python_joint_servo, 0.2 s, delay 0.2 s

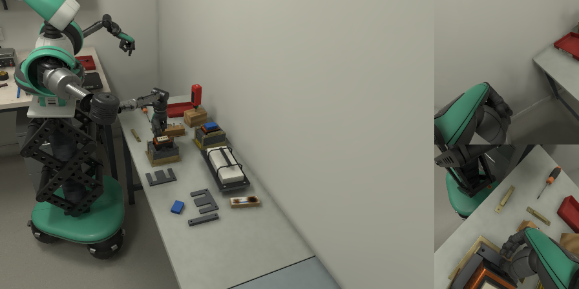R joints 84 54 -96 103 84 -74 -50, 438 -234 72, 9 -53 -84, -14 83 -54, 5, tips 15 37 124, 24 57 125, 6 58 125, -10 40 66, -22 39 59. L joints -27 50 52 134 58 -87 20, 350 436 225, 0 1 -100, -98 -20 0, 0, tips 21 -44 81, 17 -48 125, 6 -44 75, -10 -40 66, -22 -39 59. Torso joints 290. Base. Camera 287 -1529 1005, 26 76 -59, 96 -27 8
right.servo_j([1.461, 0.951, -1.679, 1.801, 1.459, -1.288, -0.876])
right.gripper.move(0.005)
right.move_thumb(0.015, 0.037, 0.124)
right.move_index(0.024, 0.057, 0.125)
right.move_middle(0.006, 0.058, 0.125)
right.move_ring(-0.010, 0.040, 0.066)
right.move_little(-0.022, 0.039, 0.059)
left.servo_j([-0.468, 0.872, 0.902, 2.347, 1.019, -1.516, 0.341])
left.gripper.move(0.000)
left.move_thumb(0.021, -0.044, 0.081)
left.move_index(0.017, -0.048, 0.125)
left.move_middle(0.006, -0.044, 0.075)
left.move_ring(-0.010, -0.040, 0.066)
left.move_little(-0.022, -0.039, 0.059)
torso.move(0.290)
base.move(0.000, 0.000, 0.000)

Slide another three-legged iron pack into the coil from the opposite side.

right.servo_j([1.459, 0.956, -1.679, 1.798, 1.459, -1.286, -0.883])
right.gripper.move(0.000)
right.move_thumb(0.016, 0.043, 0.122)
right.move_index(0.023, 0.053, 0.124)
right.move_middle(0.006, 0.055, 0.124)
right.move_ring(-0.010, 0.040, 0.063)
right.move_little(-0.021, 0.040, 0.057)
left.move_index(0.017, -0.049, 0.125)
left.move_middle(0.006, -0.044, 0.074)
